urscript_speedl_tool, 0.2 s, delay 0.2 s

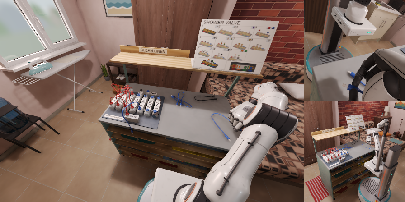R 594 623 372, 10 99 -14, -91 3 -42, 0, tips 24 52 154, 27 79 156, 9 65 87, -14 62 79, -32 60 71. Base. Head 14 43. Camera 1541, 0 69 73, 100 0 0

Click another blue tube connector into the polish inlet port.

speedl(in_tool([-0.036, 0.011, -0.125, 0.08, -0.98, 0.44]), a=5)
rq_move(255)
set_thumb([0.005, 0.018, -0.010])
set_index([0.000, -0.009, -0.006])
set_middle([0.000, 0.000, 0.000])
set_ring([0.000, 0.000, 0.000])
set_little([0.002, -0.003, 0.006])
set_base([0.000, 0.000, 0.00])
set_head([0.00, 0.00])
